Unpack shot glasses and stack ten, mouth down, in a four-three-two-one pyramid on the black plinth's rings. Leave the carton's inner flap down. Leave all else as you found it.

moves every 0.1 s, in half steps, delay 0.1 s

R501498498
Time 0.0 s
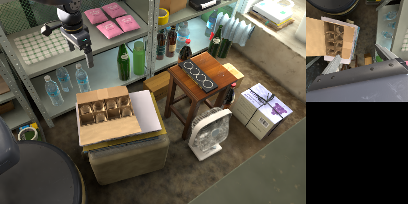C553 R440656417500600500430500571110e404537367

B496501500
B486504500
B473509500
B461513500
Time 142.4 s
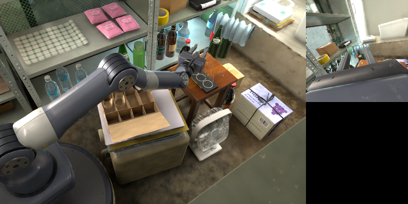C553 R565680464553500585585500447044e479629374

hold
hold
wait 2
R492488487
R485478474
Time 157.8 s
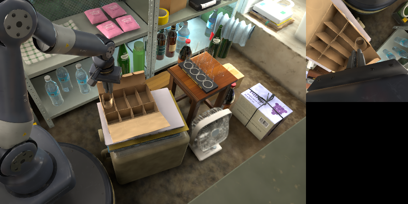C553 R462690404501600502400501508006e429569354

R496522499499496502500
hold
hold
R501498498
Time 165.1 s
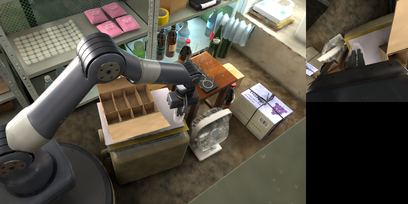C553 R536701388500600500403499474005e472596354

R501462485520500530540
R502472475533502545540
R501486471548502552540
R503498472559502549540
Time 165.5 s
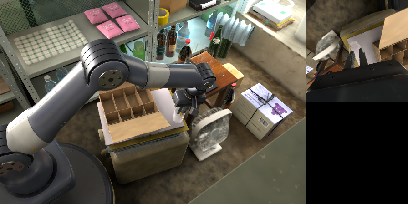C553 R536694385480597513405484474020e477599349

R503506478568502544537
R504512482573506533500
R505516485575512523500
R504518489577516515500
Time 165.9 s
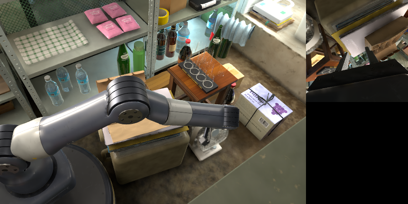C553 R537696380453569555412469464056e490615335

R503520492578520507500
R503524497575524498500
R503526497570528492500
R502526501554524491500
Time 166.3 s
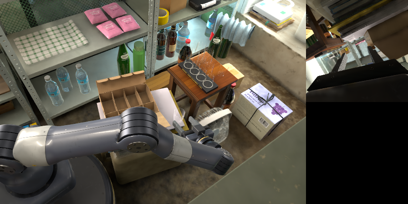C553 R538700378461525589408486463066e496630324

R500520506534518492500
R500512506
R499502502504502499500
hold
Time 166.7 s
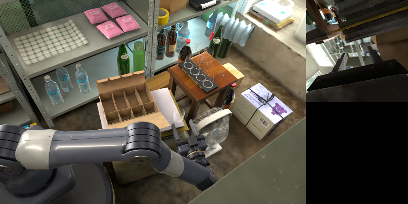C553 R538705379474500597403500474066e498640322

hold
hold
hold
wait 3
R495498515
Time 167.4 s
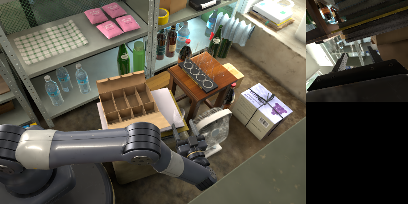C553 R538705379474500597403500474066e498640322

R492498529
R489498539
R489498539
R490498537
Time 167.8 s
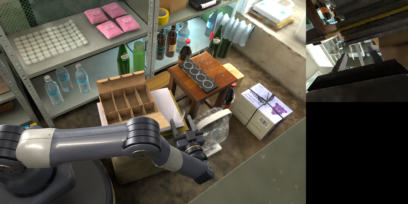C553 R537705386474500597403500474066e498639326

R491498533
R494496519
hold
R500498500
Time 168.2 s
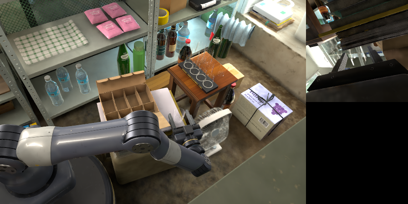C553 R535705391474500597403500474066e498638329

R501500498500500500473
hold
R498498499
hold
